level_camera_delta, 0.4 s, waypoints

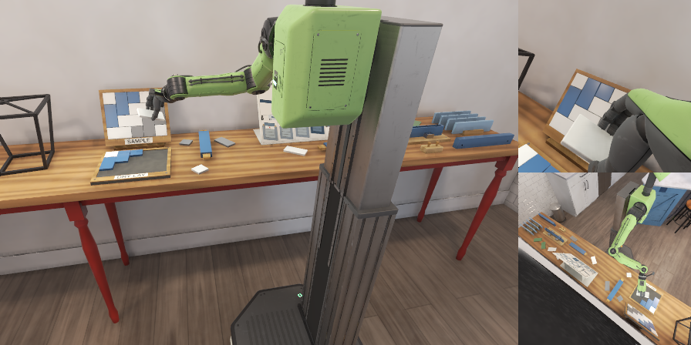R -421 424 1178, -45 88 14, -41 -35 84, 45, tips 15 17 124, 24 77 125, 7 77 125, -10 43 55. Base. Camera 628, 1 51 86, 100 -2 0

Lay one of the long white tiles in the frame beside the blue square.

R499599499500500500486t501514498i499494499m500493498r500500500 B500500500
